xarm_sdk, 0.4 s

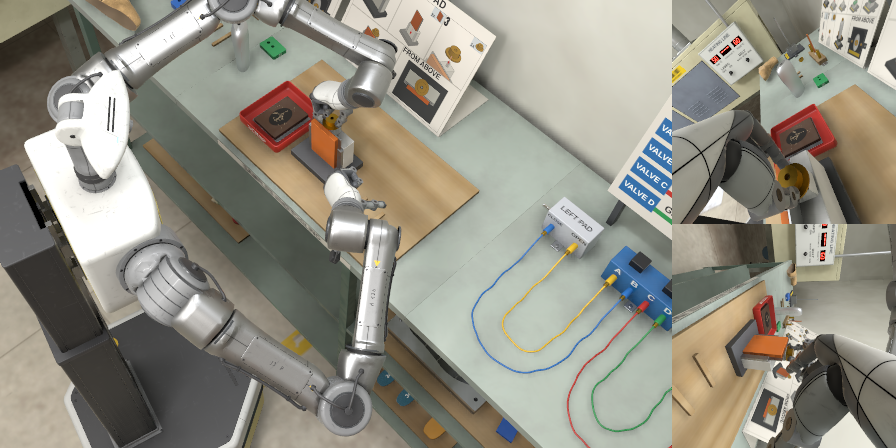R 556 -135 192, 77 19 -61, -19 98 6, 70, tips 9 -8 134, 17 109 135, 7 47 80, -11 44 71. L 611 84 170, -1 0 -100, 37 -93 0, 12, tips 15 -30 134, 16 -70 136, 7 -48 67, -11 -47 60. Base. Camera -17 -952 1677, 28 44 -85, 86 -51 2
right.set_servo_cartesian([556.0, -135.0, 191.9, 174.3, 51.9, -173.6])
right.set_gripper_position(575)
right.move_thumb(9.0, -8.1, 133.6)
right.move_index(16.7, 109.3, 135.3)
right.move_middle(6.6, 47.2, 79.7)
right.move_ring(-10.6, 43.7, 70.9)
left.set_servo_cartesian([610.6, 83.9, 169.9, -179.9, 0.4, 21.6])
left.set_gripper_position(101)
left.move_thumb(15.3, -30.5, 133.7)
left.move_index(16.1, -69.6, 135.8)
left.move_middle(7.4, -48.3, 67.5)
left.move_ring(-10.8, -46.9, 60.3)
base.move(0.0, 0.0, 0.0)

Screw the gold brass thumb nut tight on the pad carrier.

right.set_servo_cartesian([556.1, -135.4, 192.0, 174.4, 51.9, -173.6])
right.set_gripper_position(571)
right.move_thumb(9.3, -7.9, 133.1)
right.move_index(16.6, 110.9, 135.4)
right.move_middle(6.6, 47.1, 79.4)
right.move_ring(-10.6, 43.9, 70.6)
left.set_servo_cartesian([612.0, 83.1, 170.1, -180.0, 0.1, -31.2])
left.set_gripper_position(0)
left.move_thumb(16.3, -49.4, 128.7)
left.move_index(19.6, -48.0, 128.7)
left.move_middle(7.3, -48.3, 67.4)
left.move_ring(-10.8, -47.0, 60.3)
